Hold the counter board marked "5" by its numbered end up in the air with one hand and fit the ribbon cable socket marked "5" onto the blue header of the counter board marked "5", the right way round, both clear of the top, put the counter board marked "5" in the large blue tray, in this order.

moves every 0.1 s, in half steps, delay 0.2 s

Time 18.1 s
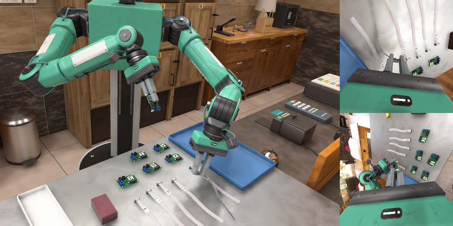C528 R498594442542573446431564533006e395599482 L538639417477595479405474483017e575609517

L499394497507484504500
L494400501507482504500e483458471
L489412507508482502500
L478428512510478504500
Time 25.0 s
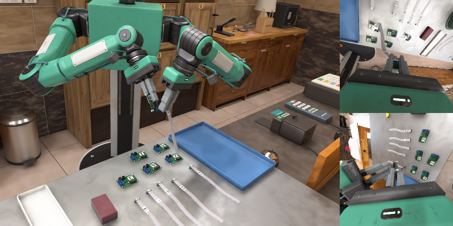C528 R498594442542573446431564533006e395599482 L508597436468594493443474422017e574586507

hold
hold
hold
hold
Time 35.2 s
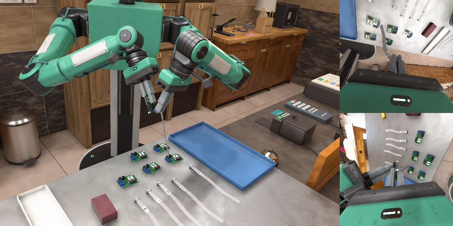C528 R497596443538576447429560535006e395599481 L504599438465593494443474422005e574588508

L503492502502502501500
hold
L499496502
L496500502
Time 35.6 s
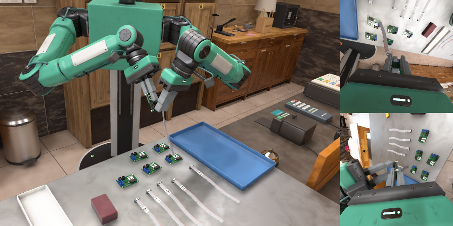C528 R498594442542573446431564533006e395599481 L505598437464593495443474422024e574587508

L493502503500500500477
hold
hold
hold
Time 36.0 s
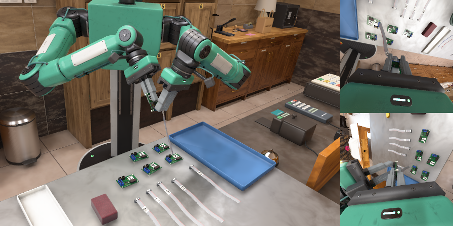C528 R498594442542573446431564533006e395599482 L505598438464593496443474422020e574587508

L499496502
L502496501
L503494499
hold
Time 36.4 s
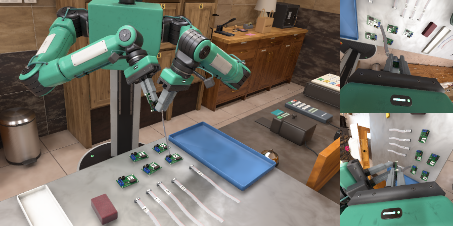C528 R498594442542573446431564533006e395599482 L505598438464593496443474422019e574587508

hold
hold
hold
hold
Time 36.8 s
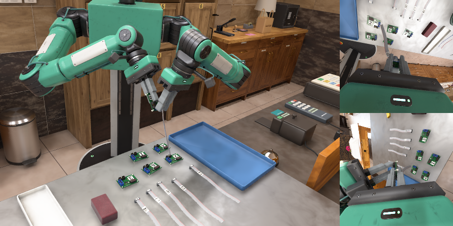C528 R499594442542572445431565532006e395599482 L505598437464593496443474422019e574587508

hold
hold
hold
hold
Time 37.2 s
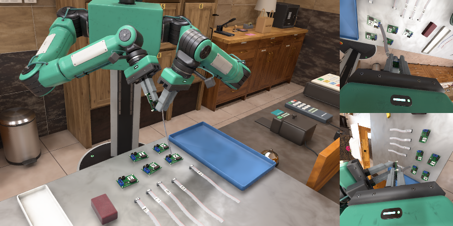C528 R499594442542572445431565532006e395599482 L505598437464593496443474422019e574587508

hold
hold
hold
hold
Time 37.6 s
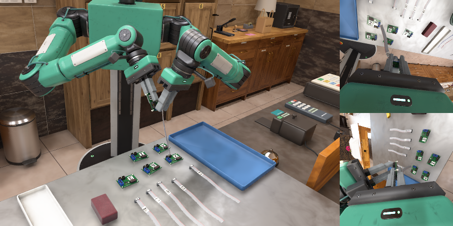C528 R499594442542572445431565532006e395599482 L505598437464593496443474422019e574587508

hold
hold
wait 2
L502496501500500500510
L500496500500500500504
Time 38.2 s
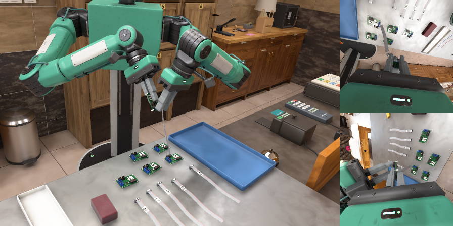C528 R499594442542572445431565532006e395599482 L505598437464593496443474422019e574587508

L499496502
hold
hold
hold
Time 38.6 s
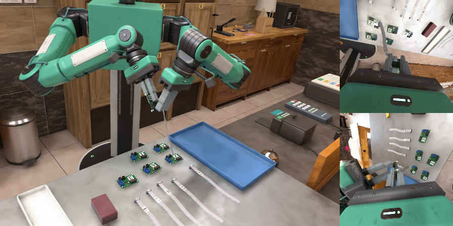C528 R498594442542573446431564533006e395599482 L506597437464593496443474422023e574587507

hold
hold
L498498503498500499477
hold
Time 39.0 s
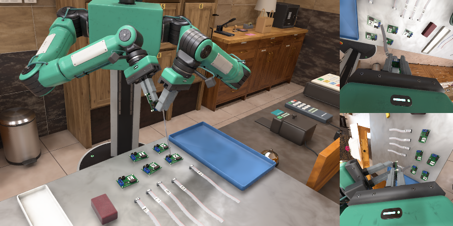C528 R498594442542573446431564533006e395599482 L506597437464593496443474422023e574587508

hold
hold
L500498500
L501496498
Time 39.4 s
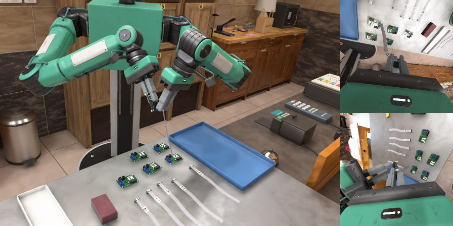C528 R498594442542573446431564533006e395599482 L506597437464593495442474422016e574587508

L503494499
hold
hold
hold
L500496500500498500539
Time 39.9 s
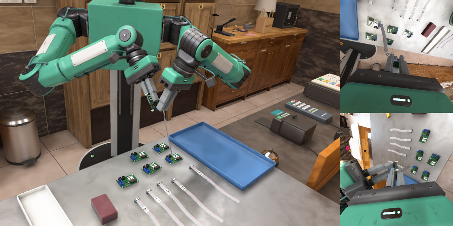C528 R499594442542572445431565532006e395599482 L506597437464593496442474422016e574587508

hold
hold
L498498503
L494500506
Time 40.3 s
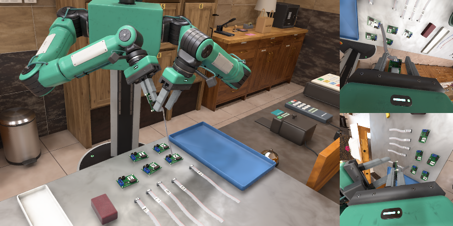C528 R498594442542573446431564533006e395599482 L506597437464593496443474422055e574587508

L485502509502502504500
L478504512504502505500
L478504512504502505500
L482502510
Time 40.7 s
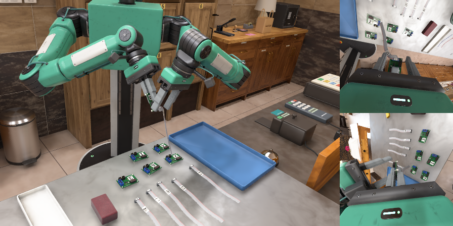C528 R498594442542573446431564533006e395599482 L504598438462593497443474422055e574587508

hold
hold
L499498502502500501460
L499498502502500501460
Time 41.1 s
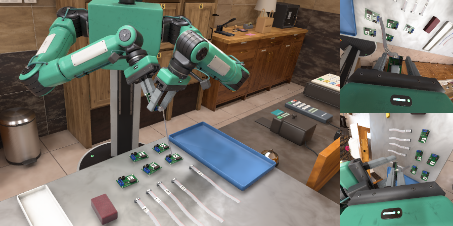C528 R498594442542573446431564533006e395599482 L502598439461592498443474422055e573589507

L499498502500500500460
L498498503498500499490
L498498503498500499490
L498498503500500500490
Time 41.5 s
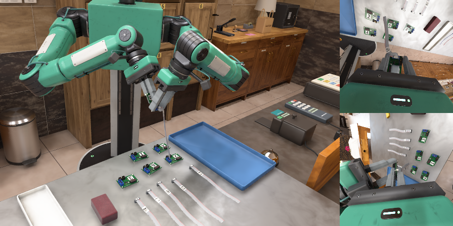C528 R498594442542573446431564533006e395599482 L502598439460592499443475422039e573589507

hold
hold
hold
hold
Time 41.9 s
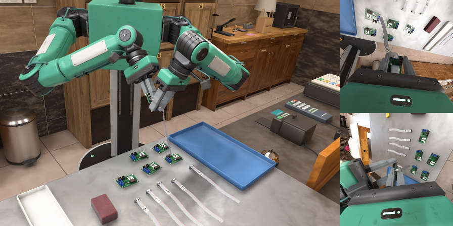C528 R498594442542573446431564533006e395599482 L502598439460592499443475422039e573589507

hold
hold
hold
hold
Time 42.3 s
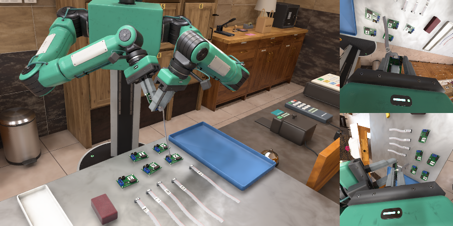C528 R498594442542573446431564533006e395599482 L502598439460592499443475422039e573589507

hold
hold
hold
hold
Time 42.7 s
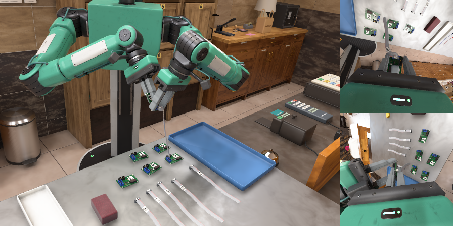C528 R498594442542573446431564533006e395599482 L502598439460592499443475422039e573589507

hold
hold
hold
hold
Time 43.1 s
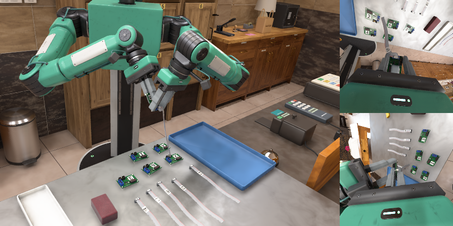C528 R498594442542573446431564533006e395599482 L502598439460592499443475422039e573589507

hold
hold
hold
R499498502500500500530
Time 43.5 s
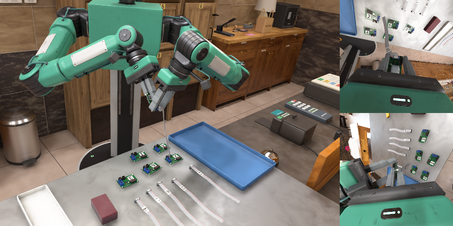C528 R498594442542573446431564533006e395599482 L502598439460592499443475422039e573589507

hold
hold
hold
hold
